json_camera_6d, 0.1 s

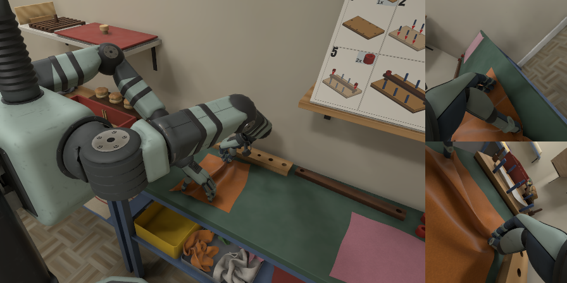R 54 72 1071, -2 81 59, -89 -28 36, 0, tips 13 37 102, 14 47 106, 4 45 104, -11 40 102. L -48 171 933, -1 82 57, -91 -25 34, 81, tips 13 12 102, 17 -88 104, 3 -82 105, -11 -84 103. Base. Camera 694, 2 -81 -58
{"right": {"position": [0.054, 0.072, 1.071], "rotation": [-0.463, 0.519, -0.719, -0.886, -0.285, 0.365], "gripper": 0.000, "thumb": [0.013, 0.037, 0.102], "index": [0.014, 0.047, 0.106], "middle": [0.004, 0.045, 0.104], "ring": [-0.011, 0.040, 0.102]}, "left": {"position": [-0.048, 0.171, 0.933], "rotation": [-0.423, 0.515, -0.745, -0.906, -0.254, 0.339], "gripper": 0.081, "thumb": [0.013, 0.012, 0.102], "index": [0.017, -0.088, 0.104], "middle": [0.003, -0.082, 0.105], "ring": [-0.011, -0.084, 0.103]}, "base": [0.000, 0.000, 0.000]}

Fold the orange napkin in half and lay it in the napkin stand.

{"right": {"position": [0.055, 0.073, 1.071], "rotation": [-0.462, 0.519, -0.719, -0.887, -0.286, 0.364], "gripper": 0.000, "thumb": [0.016, 0.054, 0.094], "index": [0.017, 0.030, 0.098], "middle": [0.004, 0.039, 0.101], "ring": [-0.011, 0.040, 0.102]}, "left": {"position": [-0.047, 0.174, 0.934], "rotation": [-0.424, 0.514, -0.746, -0.906, -0.257, 0.337], "gripper": 0.081, "thumb": [0.013, 0.013, 0.103], "index": [0.018, -0.089, 0.105], "middle": [0.003, -0.101, 0.103], "ring": [-0.011, -0.089, 0.103]}, "base": [0.000, 0.000, 0.000]}
